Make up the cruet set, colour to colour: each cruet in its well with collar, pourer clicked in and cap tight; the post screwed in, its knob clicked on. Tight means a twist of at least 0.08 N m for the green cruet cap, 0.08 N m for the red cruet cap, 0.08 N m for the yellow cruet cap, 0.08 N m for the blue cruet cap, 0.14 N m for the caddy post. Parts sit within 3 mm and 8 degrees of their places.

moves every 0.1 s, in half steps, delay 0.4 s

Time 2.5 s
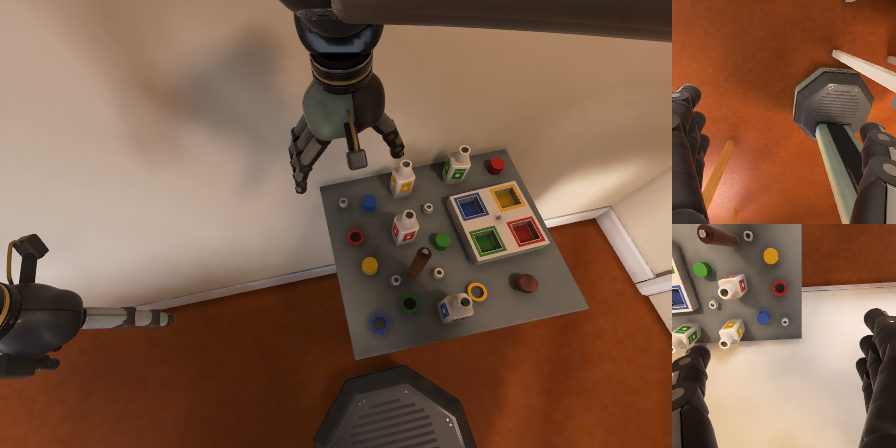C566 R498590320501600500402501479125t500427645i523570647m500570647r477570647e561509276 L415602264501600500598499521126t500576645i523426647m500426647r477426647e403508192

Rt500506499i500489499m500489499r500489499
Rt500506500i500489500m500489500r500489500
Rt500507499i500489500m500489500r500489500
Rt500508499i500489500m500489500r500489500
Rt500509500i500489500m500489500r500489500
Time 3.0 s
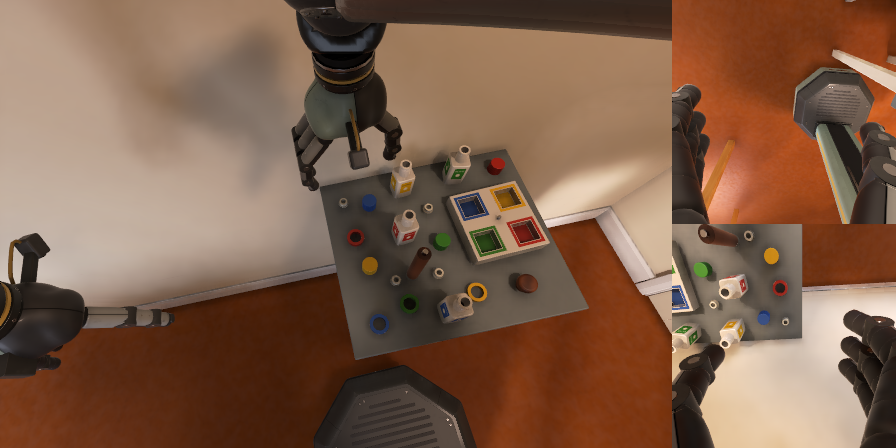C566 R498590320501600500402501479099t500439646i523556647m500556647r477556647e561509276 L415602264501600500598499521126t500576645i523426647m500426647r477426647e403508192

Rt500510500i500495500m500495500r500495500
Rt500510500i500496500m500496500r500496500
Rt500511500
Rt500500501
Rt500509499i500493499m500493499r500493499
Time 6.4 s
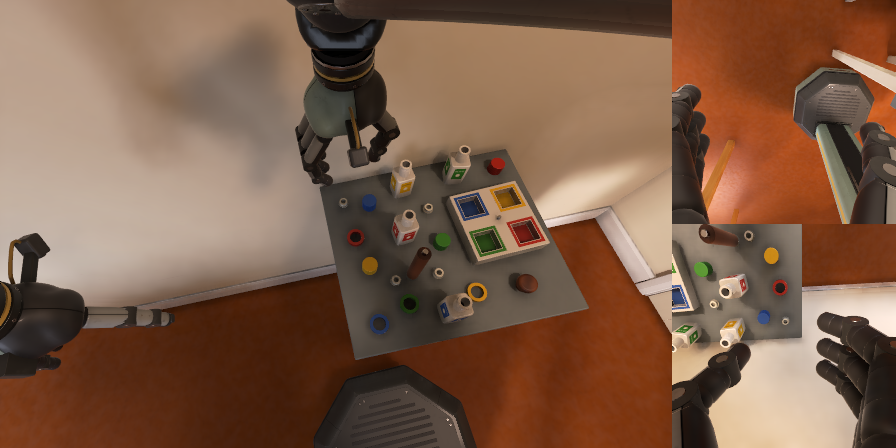C566 R498589320501600500402501479055t500462645i523535646m500535646r477535646e561509276 L415602264500600500598499521126t500576645i523426647m500426647r477426647e403508192

R562588562504498502500
R560588562506498502500
R560588562506498502500e533564538
R560582558e533574538
R558580556504500502500e524572532
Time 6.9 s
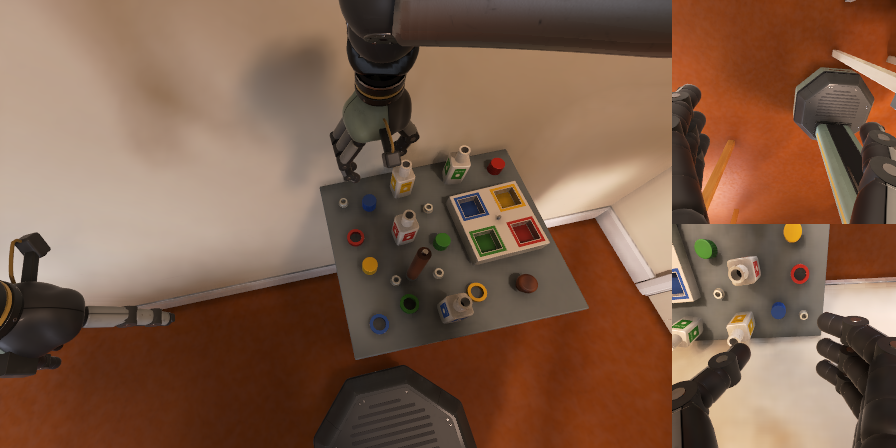C566 R510608332500600502402501478055t500462645i523535646m500535646r477535646e569518285 L416602264500600500598499521126t500576645i523426647m500426647r477426647e403508192

R545562543e513556521
R532542528e507544516
R517520513e501530510
R506504504e496514504
Re494504500
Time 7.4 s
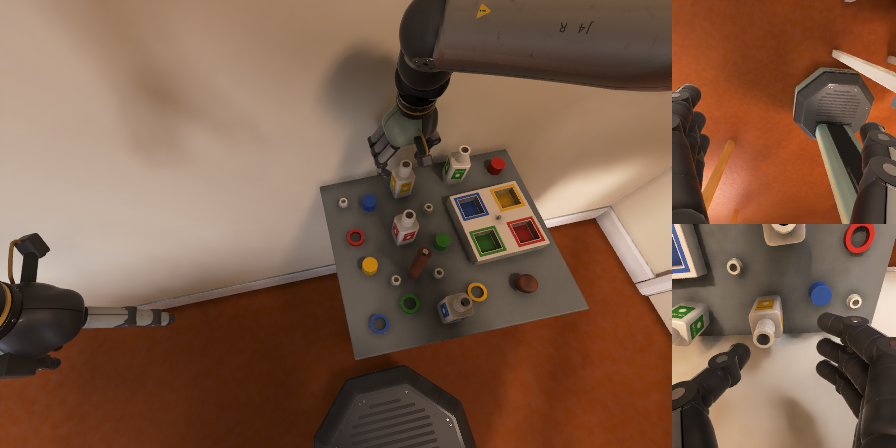C566 R526631349499600505403500477055t500462645i523535646m500535646r477535646e578535295 L416602264500600500598499521126t500576645i523426647m500426647r477426647e403508192

hold
R502500498500498500500
R502518500
R500540502500496500500
R500554502
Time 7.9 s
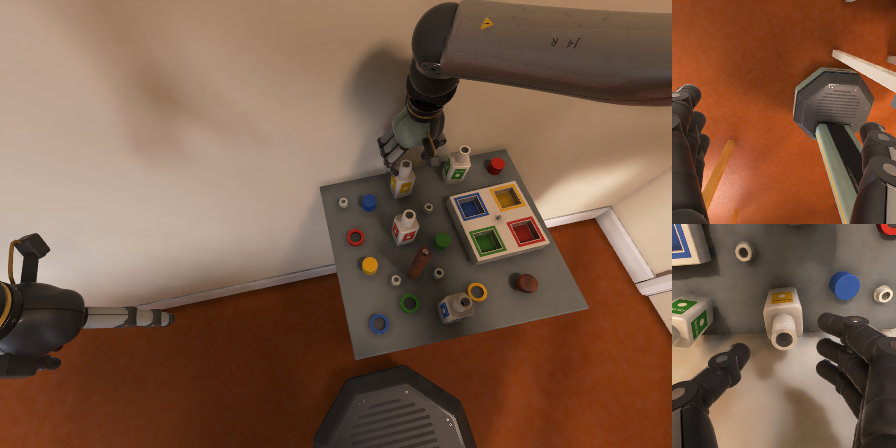C566 R530637353499600506403500477055t500462645i523535646m500535646r477535646e580541297 L415602264501600500598499521126t500576645i523426647m500426647r477426647e403508191

R502556500500498500500t500501500i500499500m500499500r500499500
R502550498t500505500i500495500m500495500r500495500
R502540498t500508500i500492500m500492500r500492500
R502524498i500498500m500498500r500498500
R502508498500498502500t500504500i500498500m500498500r500498500e502522504
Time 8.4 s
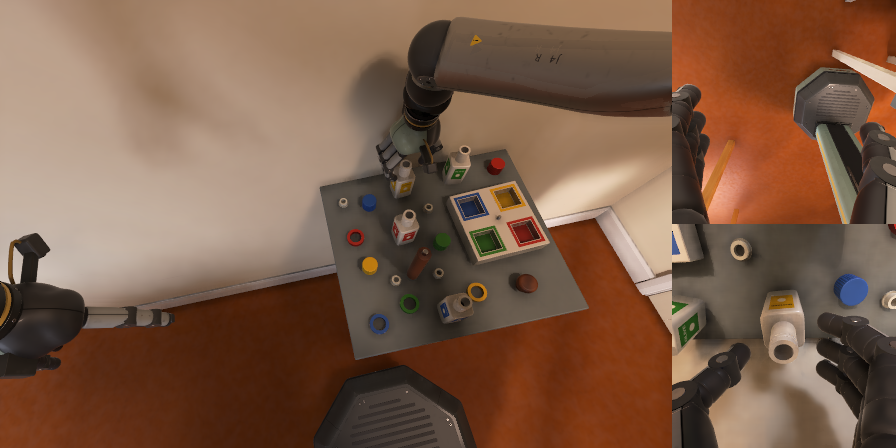C566 R529645354499600505403500474055t500462645i523535646m500535646r477535646e578545298 L415602264500600500598499521126t500576645i523426647m500426647r477426647e403508192

Rt500501500i500499500m500499500r500499500e500512502
R504498498500502500500i500495500m500495500r500495500
hold
R502498498500498500500t500501500i500501500m500500501r500501500
R502498498500498500500t500504499i500501500m500499500r500501500
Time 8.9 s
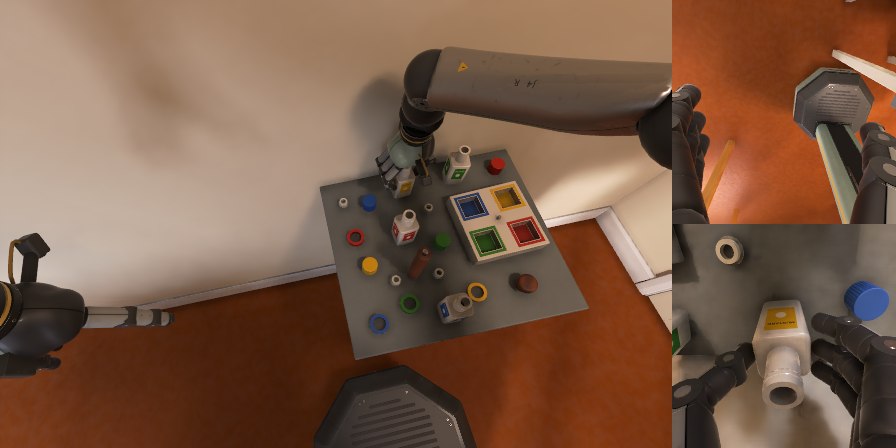C566 R529654354499600505404500473045t500468645i523531646m500531646r477531646e578552299 L415602264500600500598499521126t500576645i523426647m500426647r477426647e403508191

R504498498500502500500t500508498i500499499m500498499r500499499
Rt500509498i500497499m500496499r500497499
R502496498500498500500
R502472498t500507499i500496500m500493499r500497500
R504442498m500492498r500497500
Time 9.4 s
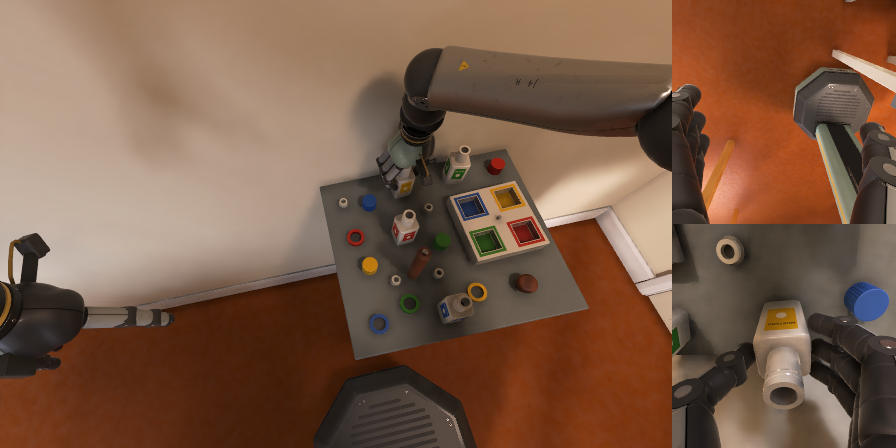C566 R529654354499600505404500473042t500469645i523528646m500529647r477528646e578552299 L415602264501600500598499521126t500576645i523426647m500426647r477426647e403508191

R522418495
R545412487t500508498m500491498r500497499
R579426483500502502500
R607450477
R621476474500502500500
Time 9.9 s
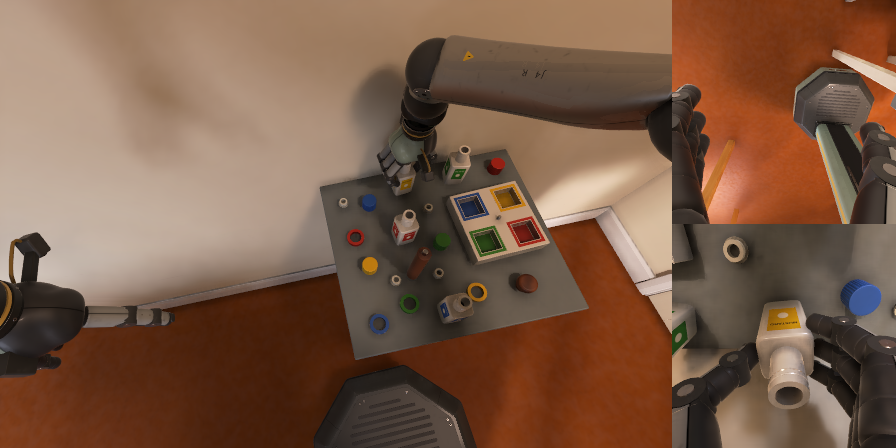C566 R529648354499600505404500473040t500472644i523526646m500530647r477526646e579549299 L415602264501600500598499521126t500576645i523426647m500426647r477426647e403508191

R619488474500504500500e598486473
R619506474e590496472
R617522474e588510470
R613530474500502500500e582518468
R603530477
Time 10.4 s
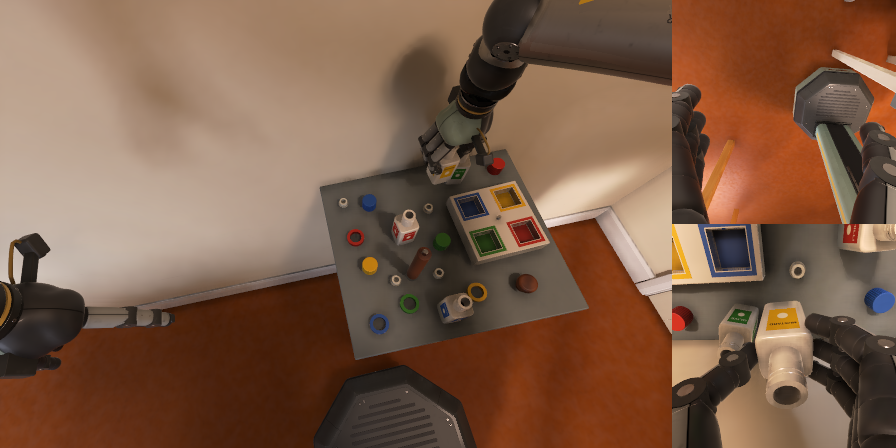C566 R551632349498600506403500474039t500472645i523526646m500529647r477525646e603538294 L416602264501600500598499521126t500576645i523426647m500426647r477426647e403508191

R579528483500502498500
R551528487e533532490
R522516493
R508506495
hold
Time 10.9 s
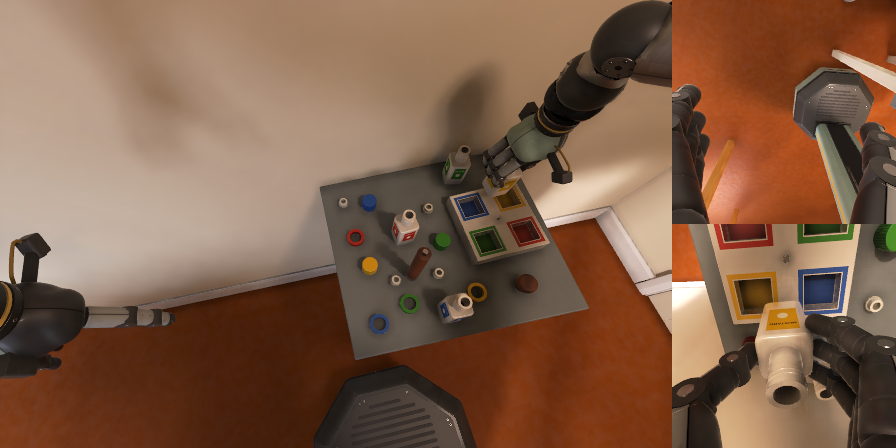C566 R582638343498600506403499476039t500472645i523526646m500529647r477525646e628540284 L416602264501600500598499521126t500576645i523426647m500426647r477426647e403508192

hold
hold
hold
hold
R502496498
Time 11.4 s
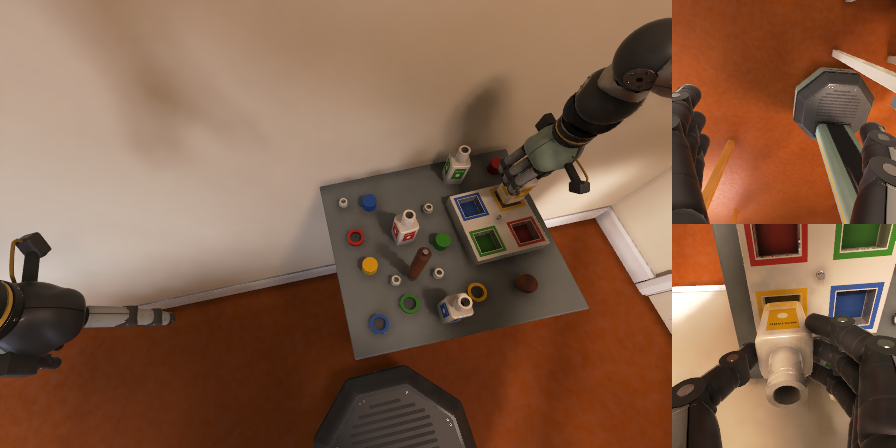C566 R589642341499600505403500477039t500472645i523526646m500529647r477525646e633544283 L416602264500600500598500521126t500576645i523426647m500426647r477426647e403508192

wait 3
R500498498498500500500
R502502500494502502500
R502508500i500496499m500493499r500498500
R502510498498500500500
R502508498
R500506498
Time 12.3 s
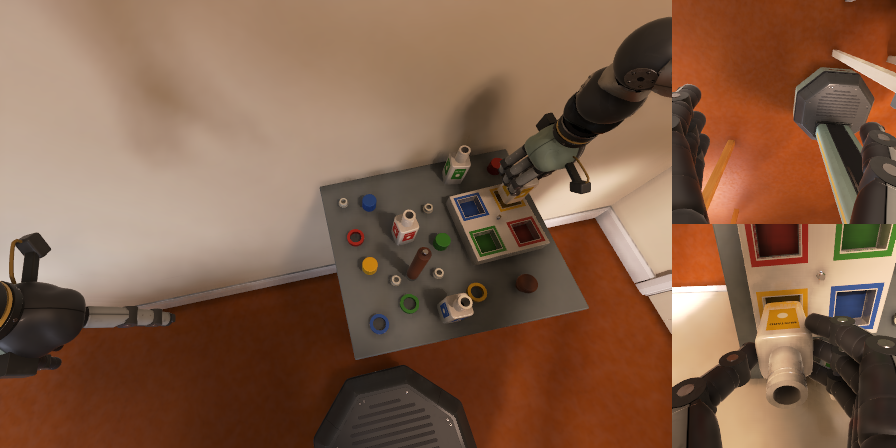C566 R589642341499600505403500477039t500472645i523526646m500529647r477525646e632544283 L416602264500600500598500521126t500576645i523426647m500426647r477426647e403508192

R500508498
R500508498
R500508498
R500508498
R502508498
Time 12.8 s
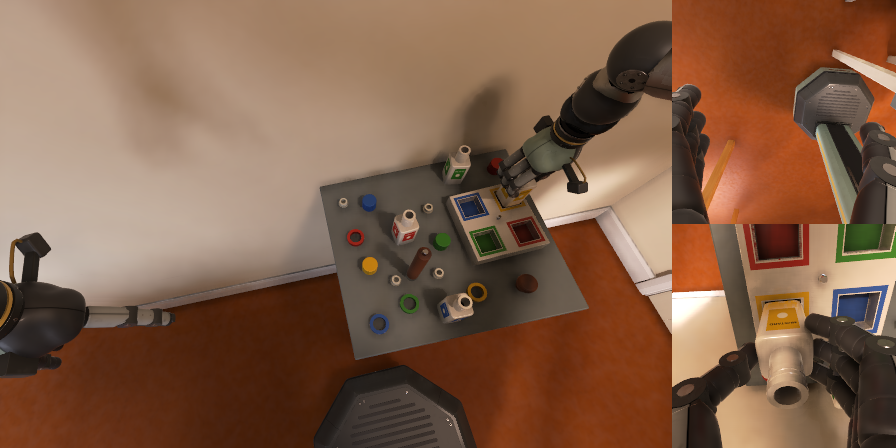C566 R589645341498600502403499477039t500472645i523525646m500529647r477526646e632546284 L416602264500600500598500521126t500576645i523426647m500426647r477426647e403508192

R502508498
R500508498
R500508498
R500506498
hold
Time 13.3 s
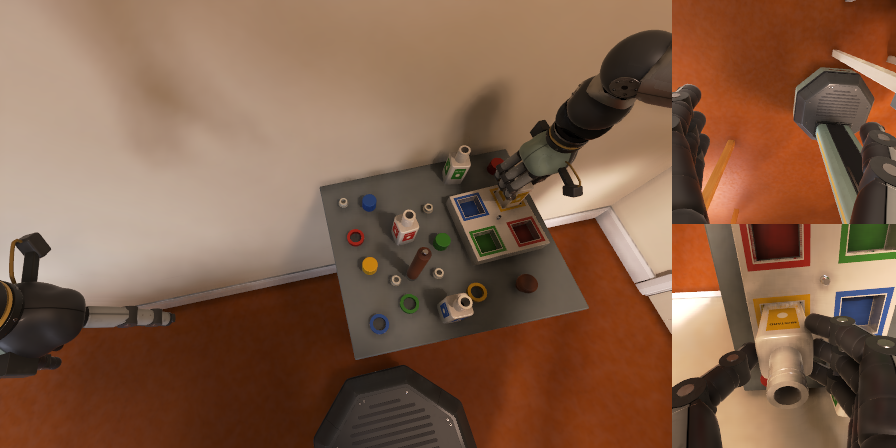C566 R589648341498600502403499477039t500472645i523525646m500529647r477526646e631547284 L416602264500600500598500521126t500576645i523426647m500426647r477426647e403508192

hold
Rt500506499i500497499m500494499
R500500498500502500500t500502500i500499500m500498500r500499500
R500500498500500500500t500499500i500501500m500501500r500501500
hold
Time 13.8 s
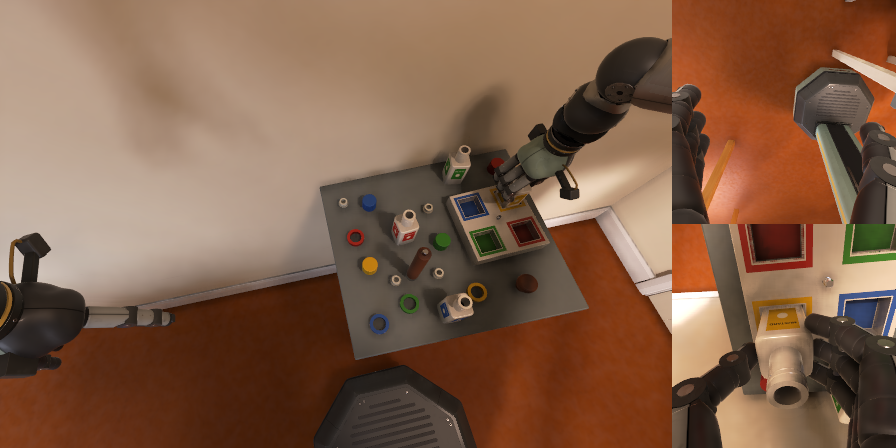C566 R589650341498600502403499477039t500472645i523525646m500529647r477525646e631548285 L416602264500600500598500521126t500576645i523426647m500426647r477426647e403508192

Rt500499500i500501500m500501500r500502500
R500494498i500502500m500501500
R500470496t500497500i500503500m500503500r500503500
R497442492500498500500t500494500i500507500m500506500r500506500
R488422471500484500500t500493499m500504499r500506500
R476422445500468500500t500496500i500505500r500505500
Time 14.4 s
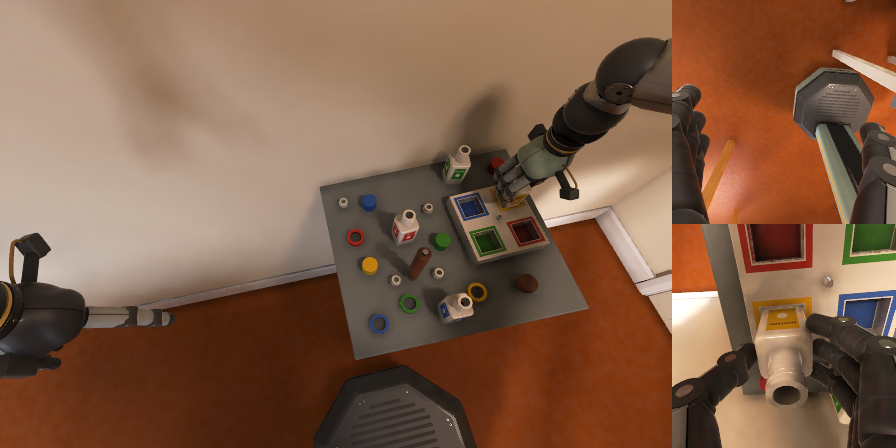C566 R589650341498600502403499477042t500470645i523526646m500530647r477526646e631548285 L416602264500600500598500521126t500576645i523426647m500426647r477426647e403508192

R467458424500446498500e511470481
R462502414498428498500e505484490
R462532416498422498500
R463542422498420498500
R465544424500422498500
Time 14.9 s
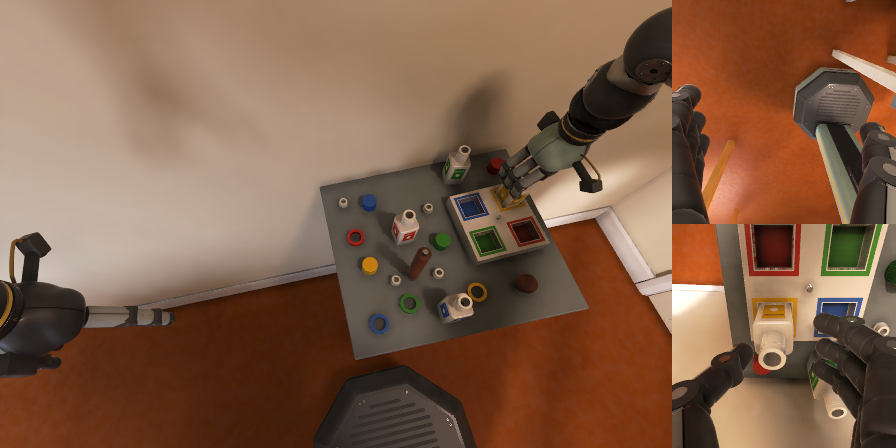C566 R586636335498600502406499466053t500464645i523533646m500535646r477533646e635542280 L416602264500600500598500521126t500576645i523426647m500426647r477426647e403508192

R465544422500420498500e487506513
R465544420500420498500e483514517
R462546418500424500500e481532521
R462552416500430500500
R465554424500442500500
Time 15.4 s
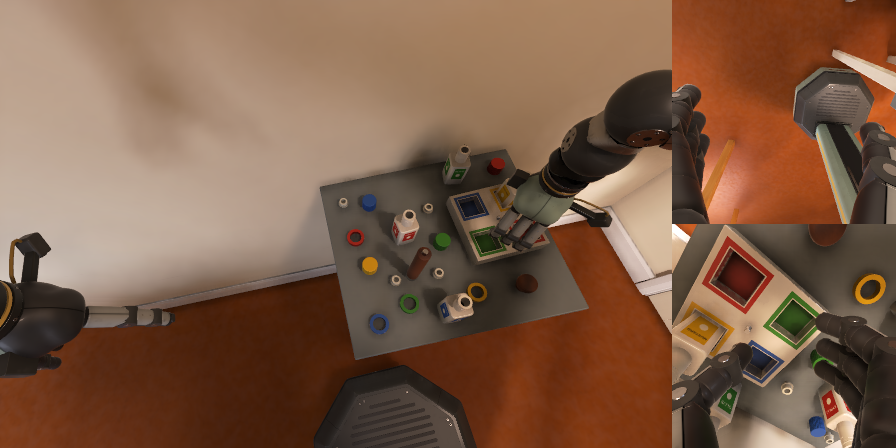C566 R576642314499600500452500412053t500464645i523534646m500535646r477534646e635542280 L416602264500600500598500521126t500576645i523426647m500426647r477426647e403508192

R474550444500462502500e477538522
R486542467500482502500e491544515
R495524484500494500500e499532508
R500508494500498500500
R502500498
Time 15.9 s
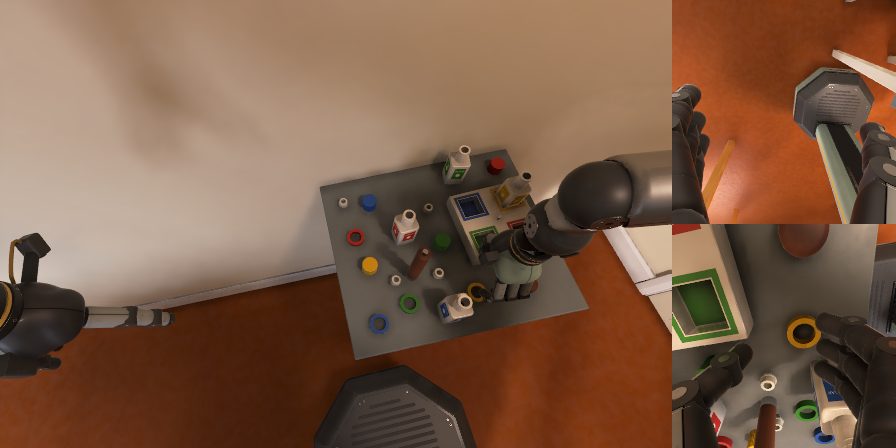C566 R566656292500600500517500402053t500464645i523534646m500535646r477534646e629548286 L416602264500600500598500521126t500576645i523426647m500426647r477426647e403508192

hold
hold
hold
R502510500
R504520502t500502500i500499500m500499500r500499500
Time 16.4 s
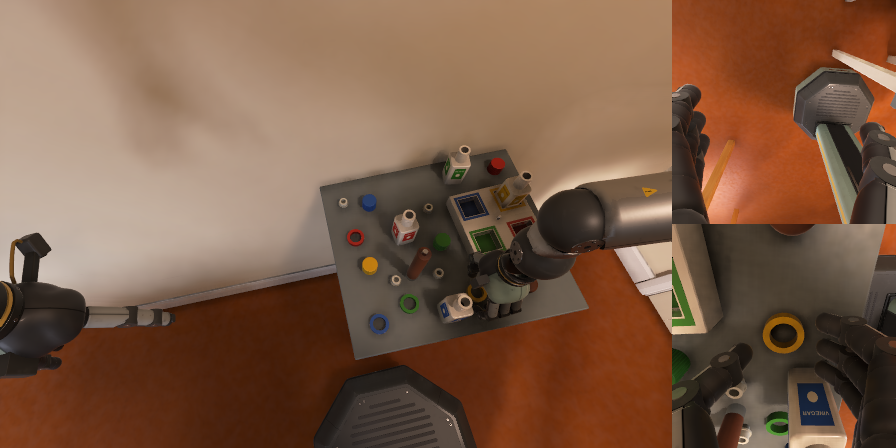C566 R564662288500600500526500404053t500464645i523534646m500535646r477534646e628554288 L416602264500600500598500521126t500576645i523426647m500426647r477426647e403508192

R504524502t500505500i500495500m500495500r500495500
R502522500500502500500t500508500i500492500m500492500r500492500
R500514498500500500500t500511500i500489500m500489500r500489500
Rt500512500i500489500m500489500r500489500
Rt500502499i500499500m500499500r500500501
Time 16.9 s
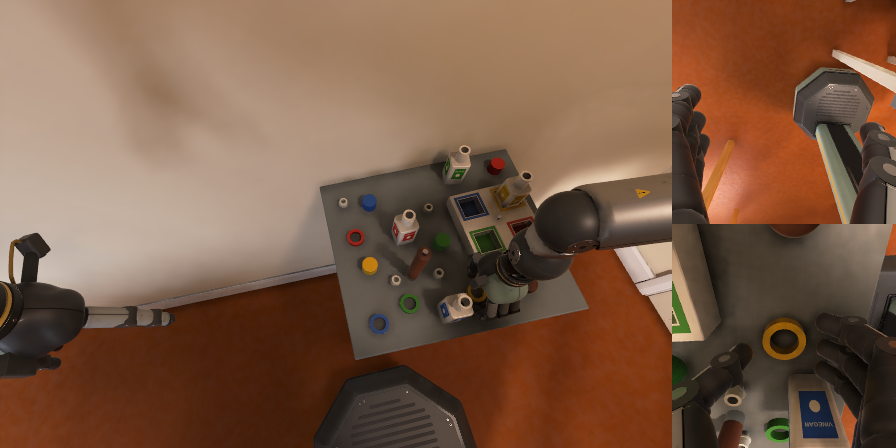C566 R564665288500600500526500404052t500464645i523534646m500535646r477533646e628556288 L416602264500600500598499521126t500576645i523426647m500426647r477426647e403508192

Rt500504499i500501500m500499500r500501500
Rt500506497i500501499m500496498r500501499
Rt500507498i500499499
Rt500508498i500496499m500493498r500496499
R502494500t500506499m500492499
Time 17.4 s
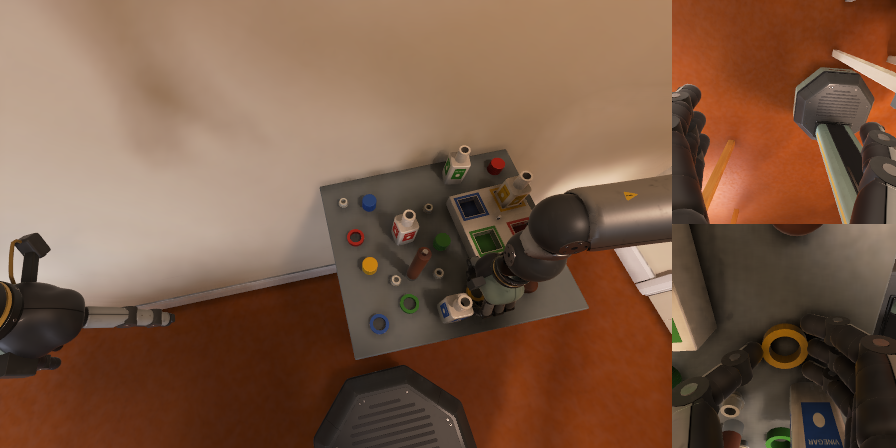C566 R564667288500600500526500403037t500473645i523523646m500528647r477523647e627558288 L416602264500600500598500521126t500576645i523426647m500426647r477426647e403508192

R504472502500502500500r500498500
R507448510m500491498r500499500
R516434533t500506499m500490498r500499500
R530430558i500499500e530458474
R537434578e528460474
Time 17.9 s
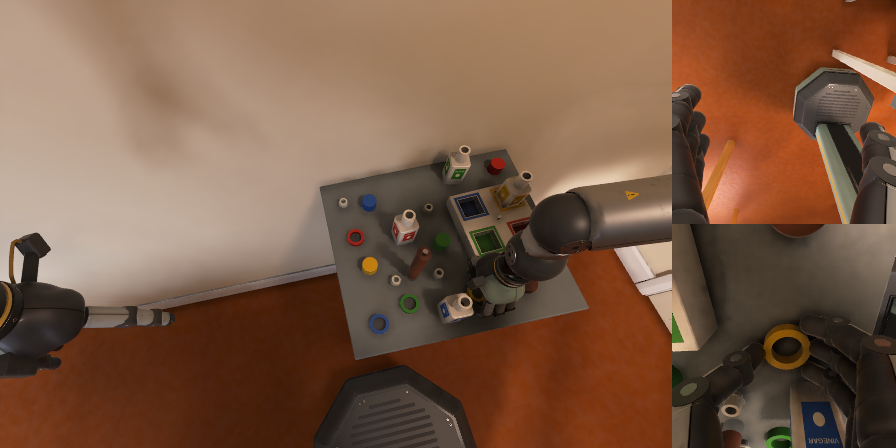C566 R564667289500600500526500403035t500475644i523522645m500529646r477522645e627558288 L416602264500600500598499521126t500576645i523426647m500426647r477426647e403508192

R542440587
R544444589500500500500
R542442591
R544442591
R544446589
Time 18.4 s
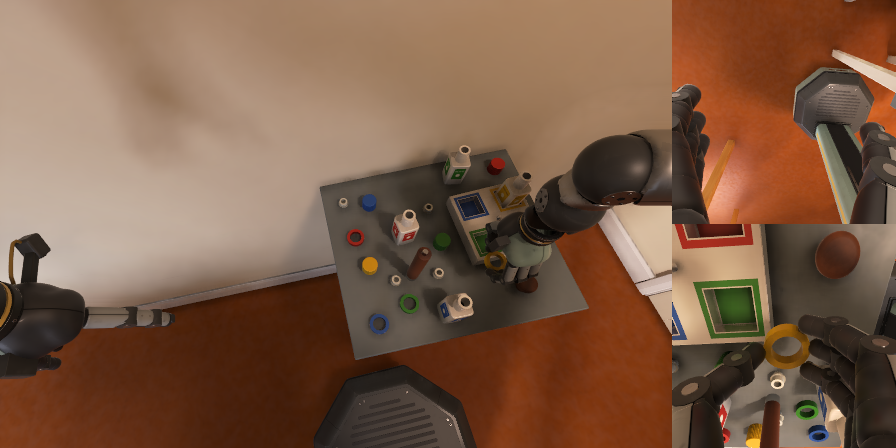C566 R571649303500600500525500403035t500475645i523520645m500528647r477520645e634548282 L416602264500600500598499521126t500576645i523426647m500426647r477426647e403508192

R542454587502502500500e477476510
R538468582
R530486564
R521502543
R511506521
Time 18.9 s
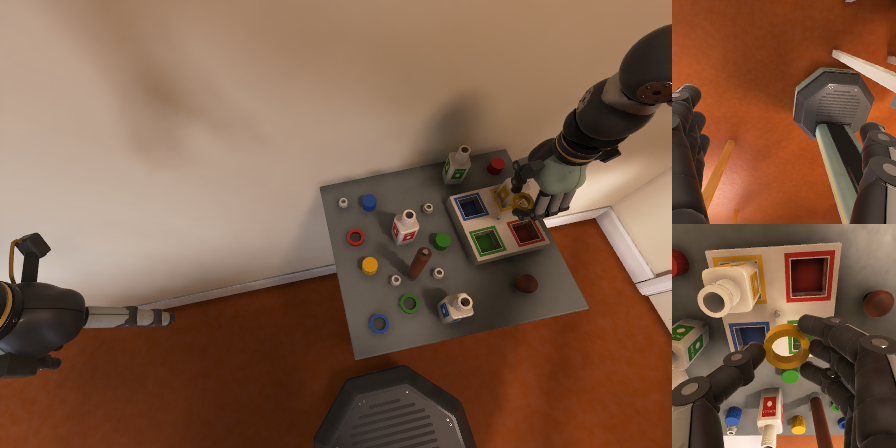C566 R583635328499600499525500403035t500475645i523520645m500528647r477520645e635543280 L416602264500600500598500521126t500576645i523426647m500426647r477426647e403508192

hold
hold
hold
hold
R500502502496500496500
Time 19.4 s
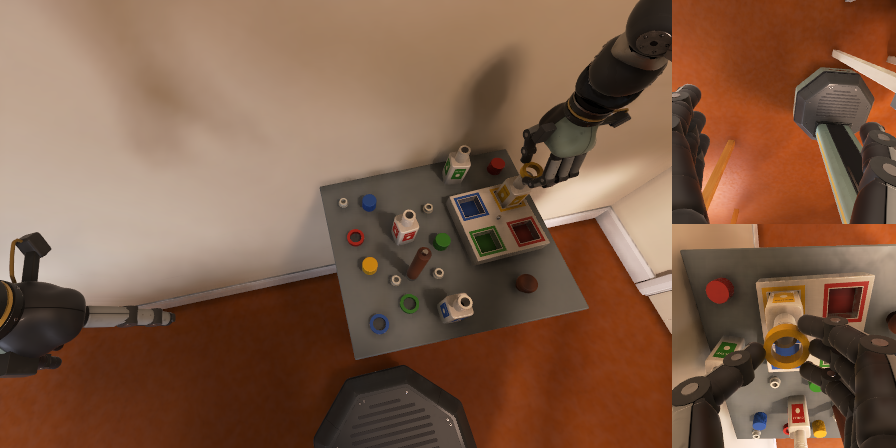C566 R589633341500600500524500403035t500475645i523520645m500528647r477520645e630541283 L416602264500600500598500521126t500576645i523426647m500426647r477426647e403508192

R498506502494500494500
R496510500
R500510498498500500500
R502508498
R502508498500500500500
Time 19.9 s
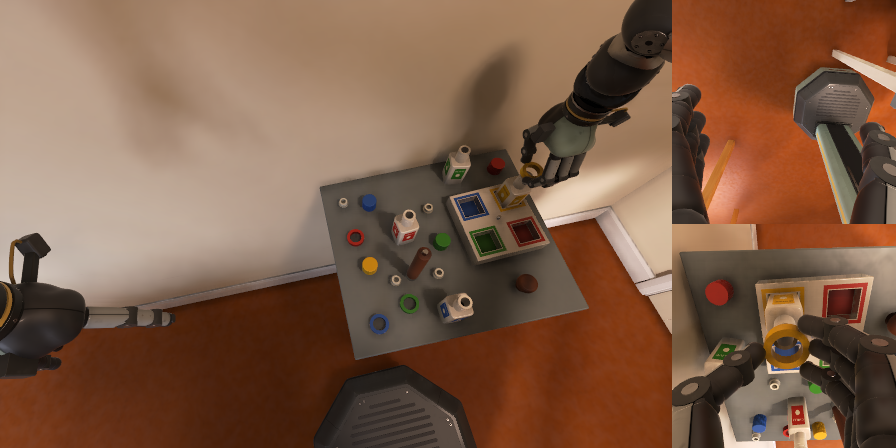C566 R589633342501600498524498403035t500475645i523520645m500528647r477520645e629541284 L416602264500600500598500521126t500576645i523426647m500426647r477426647e403508192

R500510498
R500510498
R500508498
R502508498
R502508498
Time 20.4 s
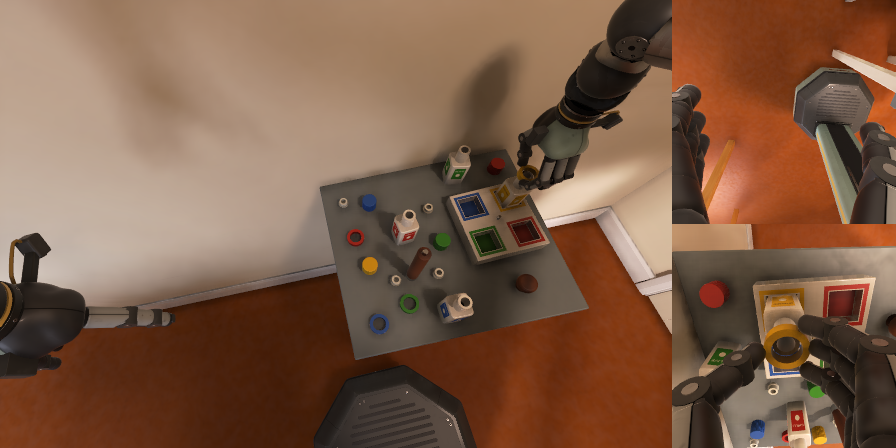C566 R589636342502600496525496403035t500475645i523520645m500528647r477520645e627542285 L416602264500600500598500521126t500576645i523426647m500426647r477426647e403508192

R502510498
R500510498
R500508498
R500508498
R500508498
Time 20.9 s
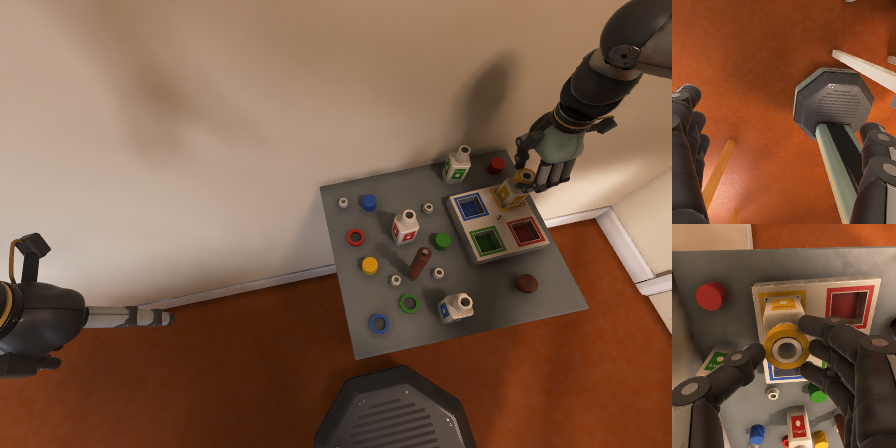C566 R589639342502600496525496403035t500475645i523520645m500528647r477520645e627543286 L416602264500600500598500521126t500576645i523426647m500426647r477426647e403508192

R500510498
R500510498
R502508498
R502506498
R502504498
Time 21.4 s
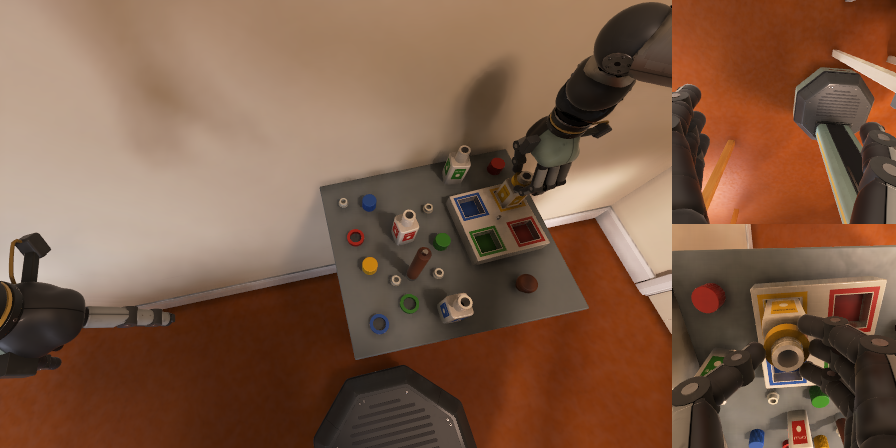C566 R588642342502600496524496403035t500475645i523520645m500528647r477520645e627545286 L416602264500600500598500521126t500576645i523426647m500426647r477426647e403508192

Rm500489497r500499500
hold
R500498498
Rt500505499m500492498
Rt500502500m500497500
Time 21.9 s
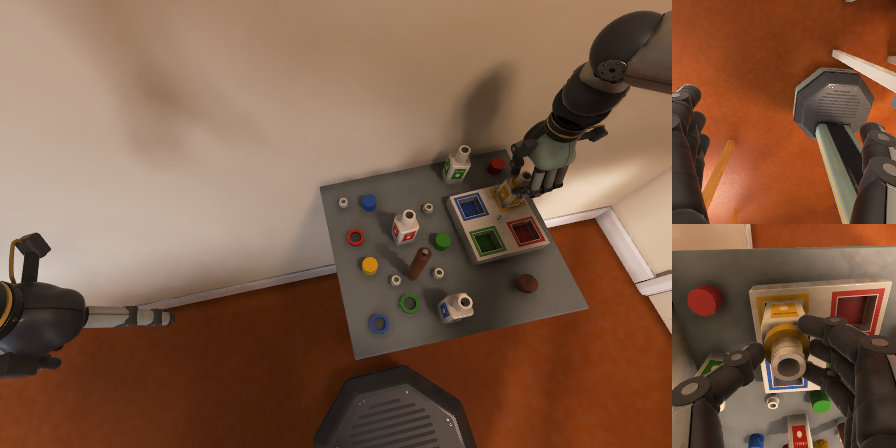C566 R589644342502600497525496403035t500475645i523520645m500528647r477520645e627546287 L416602264500600500598500521126t500576645i523426647m500426647r477426647e403508192

Rt500499500m500501500r500501500
Ri500501500
Ri500502500m500501500r500502500
Rt500499500m500501500r500502500
R500494498t500497500i500504500m500503500r500504500
R500470498500502500500t500492500i500509501m500507500r500509501
R492448497t500493500i500509501m500506500r500510501
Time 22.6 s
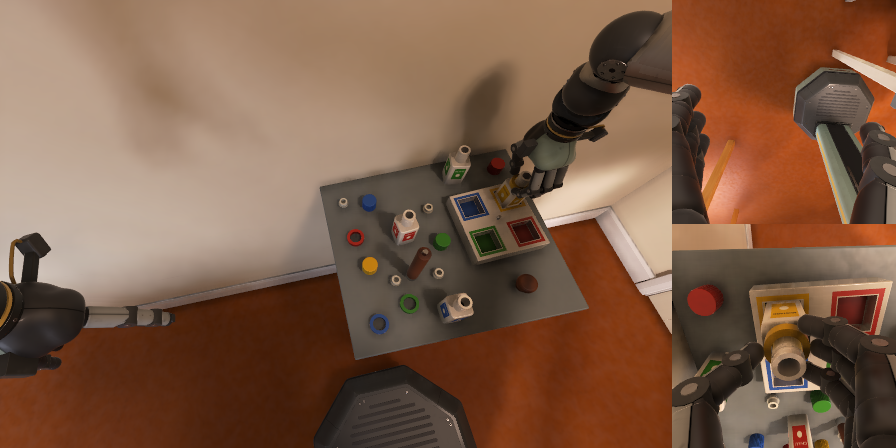C566 R589644342502600497525496403038t500474645i523521645m500530647r477520645e627546287 L416602264500600500598500521126t500576645i523426647m500426647r477426647e403508192

R458450495i500508501m500503500
R421468491502502502500t500503500i500499501m500497500r500499501e457480517
R403506490502504502500t500505500i500496501m500493500r500496501
R401544491502504502500i500495500m500490500
R403566490502504502500t500505500i500496500m500495500r500496500
R407568490504504502500t500503500m500494500
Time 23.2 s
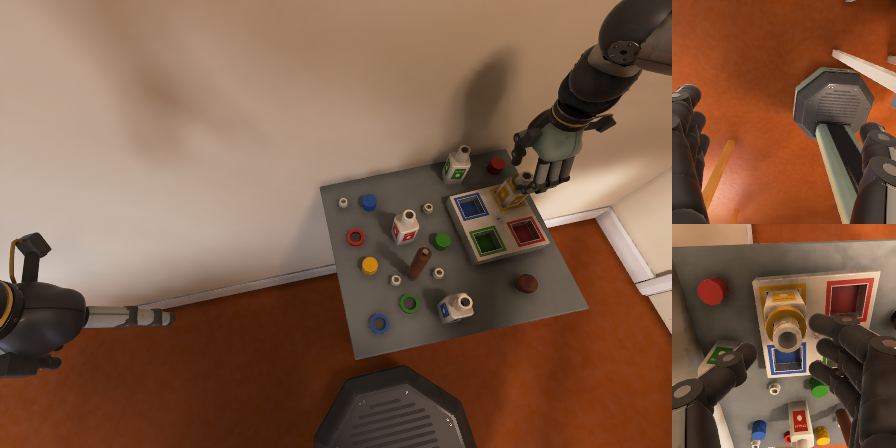C566 R585636341502600497524496403050t500467645i523530646m500536647r477530646e625543287 L416602264500600500598500521126t500576645i523426647m500426647r477426647e403508192

R411568490t500503499i500498499m500499499r500497499
R423562491502502502500t500501500i500499500m500498500r500499500
R445554494m500499500
R466540496
R486520497m500499500
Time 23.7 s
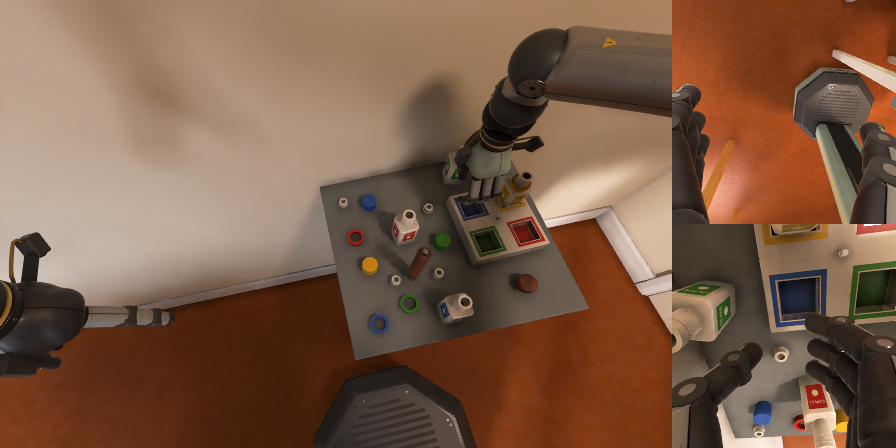C566 R558647340501600499520499402036t500473645i523525647m500527647r477525647e610548295 L416602264500600500598500521126t500576645i523426647m500426647r477426647e403508192

hold
hold
hold
hold
R502500498
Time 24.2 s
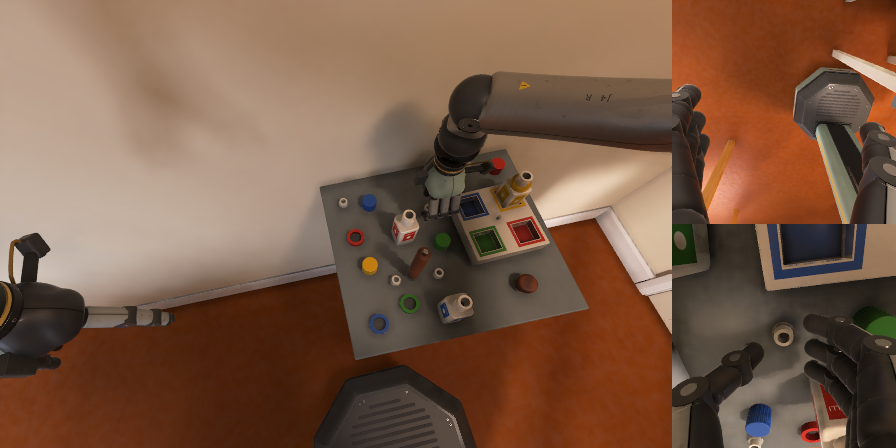C566 R544660339500600500519500402033t500474645i523524647m500525647r477524647e598556299 L415602264500600500598499521126t500576645i523426647m500426647r477426647e403508192

hold
R504500498
hold
hold
hold
R500512500
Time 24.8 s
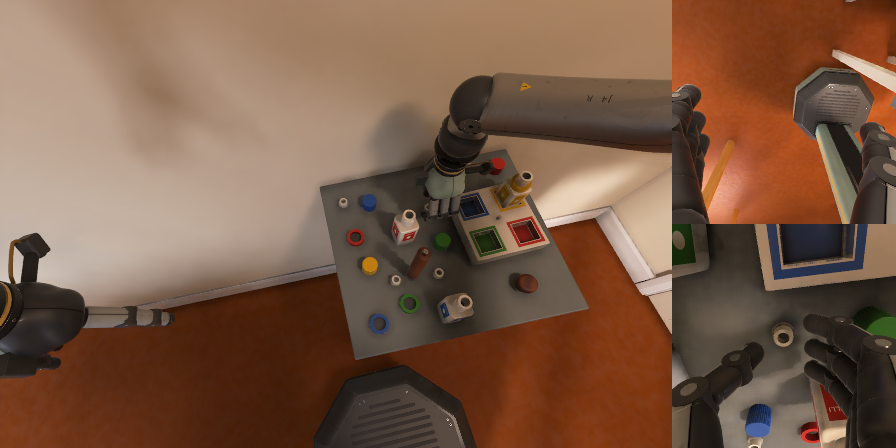C566 R544660338500600500519500402033t500474645i523524647m500525647r477524647e599556299 L415602264500600500598499521126t500576645i523426647m500426647r477426647e403508192

R500524502500502500500t500502500i500498500m500498500r500498500
R502528500t500505500i500495500m500495500r500494500
R502522500t500508500i500491500m500491500r500491500
R502514498t500511500i500489500m500489500r500489500
R502502498500498500500t500505500i500495500m500495500r500494500e490496501
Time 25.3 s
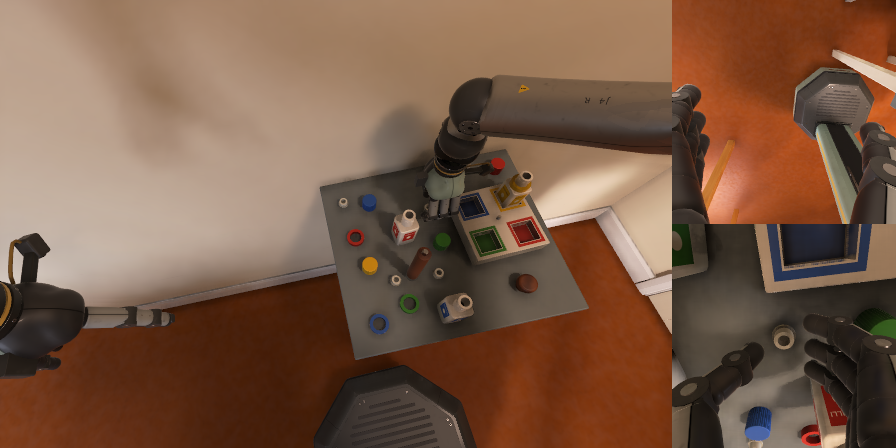C566 R545662339500600500519500402033t500474645i523524647m500525647r477524647e599557299 L416602264500600500598499521126t500576645i523426647m500426647r477426647e403508192

R502498498500500500500t500505500i500495500m500494500r500495500
Rt500502499i500500499m500498499r500499499
Rt500505498i500498499m500496498r500498499
R502500500500498500500
Rt500506498i500497499m500495498r500498499
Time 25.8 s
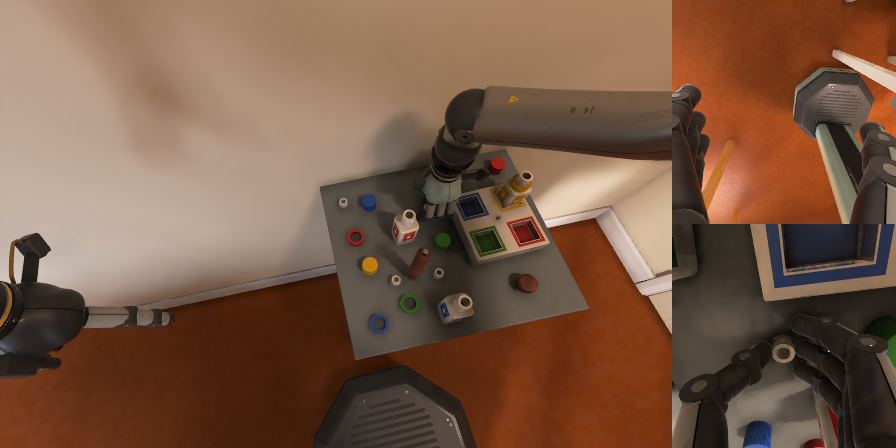C566 R545666339500600500519500402017t500482645i523515647m500517647r477514647e597559299 L416602264500600500598499521126t500576645i523426647m500426647r477426647e403508191

R502494498500502500500i500498500
R506472498
R514448499t500504499m500494499
R540430499
R566420500
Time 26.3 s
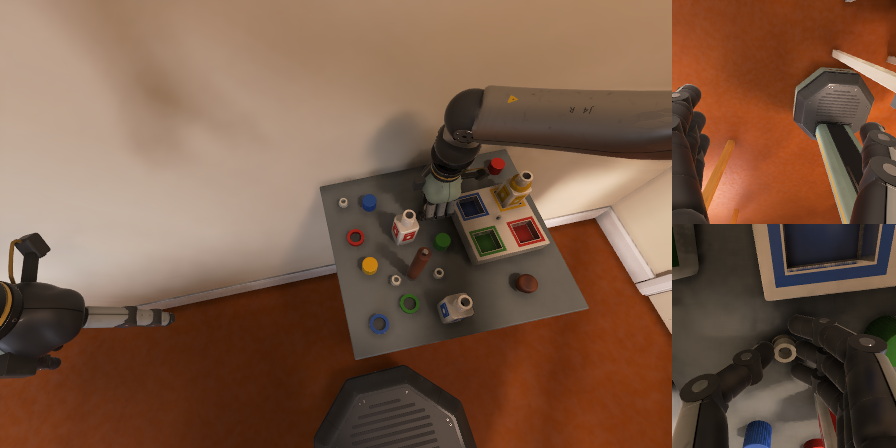C566 R545666339500600500519500402015t500484644i523512646m500516647r477512646e597559299 L416602264500600500598499521126t500576645i523426647m500426647r477426647e403508191

R582420502
R592424504t500505498i500498499m500493497r500498500
R594428502500500500500t500506497m500492497
R594430502t500507497
R594442502r500498500e554470466
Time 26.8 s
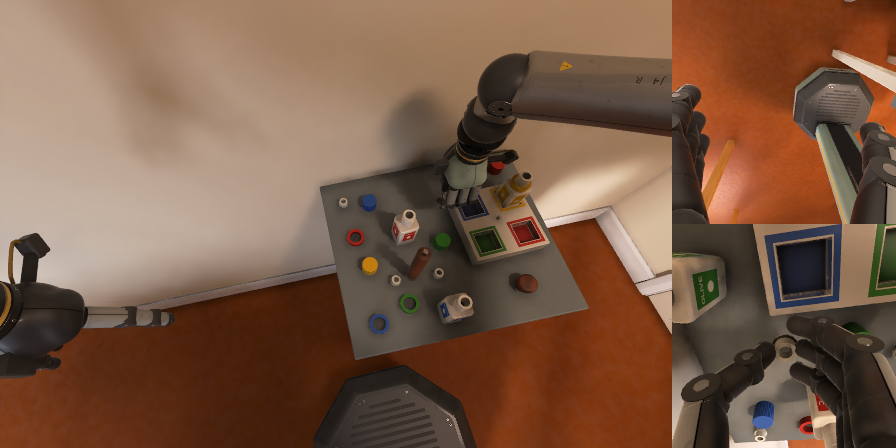C566 R555650339500600500518500402014t500484645i523511646m500516647r477511645e606551296 L415602264501600500598499521126t500576645i523426647m500426647r477426647e403508191

R588458502t500506498i500499500
R572480503
R550500501
R526504500
hold
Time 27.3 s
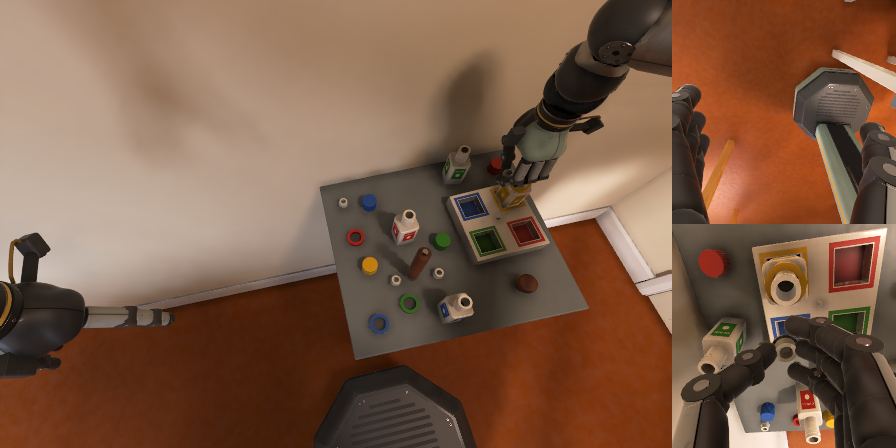C566 R580632340500600500518500402013t500485644i523510645m500516647r477509645e625541286 L416602264500600500598499521126t500576645i523426647m500426647r477426647e403508191

R500498498
hold
hold
hold
R500498498
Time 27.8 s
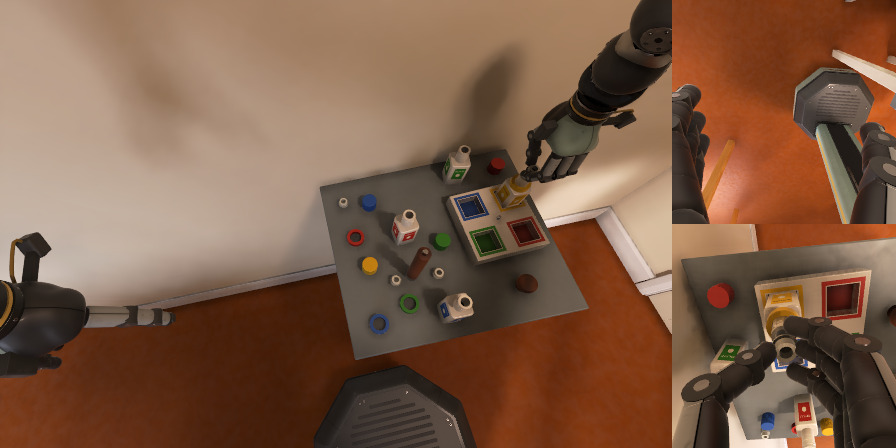C566 R589632341500600500518500402013t500485644i523509645m500516647r477508645e631541283 L416602264500600500598500521126t500576645i523426647m500426647r477426647e403508192

R498496498
hold
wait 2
R502502500496500498500t500510497i500498499m500489496r500498499
R500506504488500495500t500512496i500496499m500488496r500497499
R498508504486500495500m500487495r500497498e448488528
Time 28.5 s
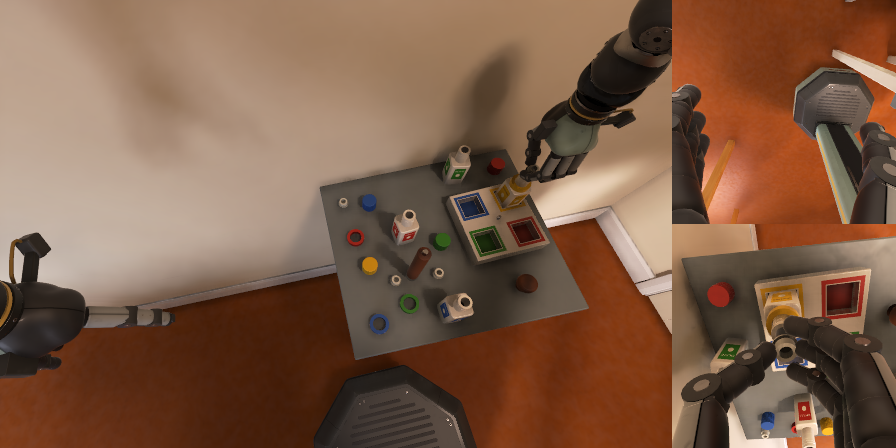C566 R589631341500600500518500402013t500485644i523509645m500516647r477508645e630541283 L416602264500600500598500521126t500576645i523426647m500426647r477426647e403508192

R498508502492500497500m500486495e465486514
R502508500t500509497m500487496r500499500e484492505
R504510496t500507497i500501500m500488496e494504504
R502508496t500506498r500501501
R500510498t500505498m500488496
